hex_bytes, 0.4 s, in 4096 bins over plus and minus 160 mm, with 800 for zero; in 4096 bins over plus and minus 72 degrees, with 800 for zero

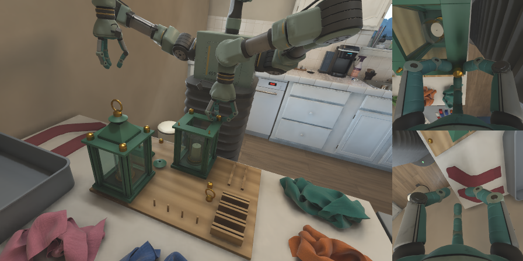R -308 170 753, 0 100 0, -98 0 -22, 34, tips 0 -25 146, 22 13 146, -22 13 146. L 116 321 656, 0 100 0, -13 0 99, 25, tips 0 20 133, 18 -10 132, -17 -10 133. Base. Camera 530, 5 50 87, 100 -9 0

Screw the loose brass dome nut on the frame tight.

800800800800800800C198008008008008008008008008007FE8058037FE801303D39800800800800800800800800800800800800
